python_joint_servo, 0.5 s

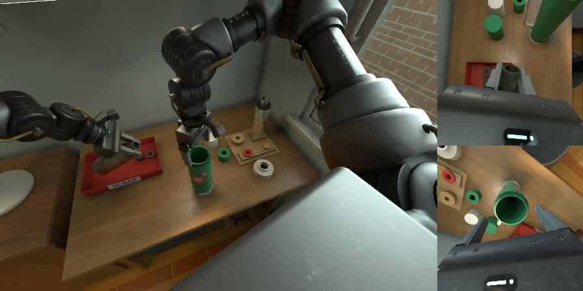R joints 114 26 -110 122 -71 12 153, 445 -173 233, 1 0 -100, -52 85 0, 102. L joints 104 12 -126 81 -22 29 -117, 595 -8 194, -4 -58 -81, -93 33 -18, 33. Torso joints 749. Base. Camera 116 -40 661, 55 -35 -76, -54 -84 0
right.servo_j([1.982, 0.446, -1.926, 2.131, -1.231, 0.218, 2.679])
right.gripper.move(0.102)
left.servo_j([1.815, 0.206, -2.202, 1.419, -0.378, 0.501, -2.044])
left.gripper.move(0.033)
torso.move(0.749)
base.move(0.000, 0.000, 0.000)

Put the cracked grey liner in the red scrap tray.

right.servo_j([1.970, 0.440, -1.924, 2.131, -1.230, 0.212, 2.767])
left.servo_j([1.655, -0.088, -2.355, 0.942, -0.744, 0.596, -2.476])
left.gripper.move(0.024)
torso.move(0.752)
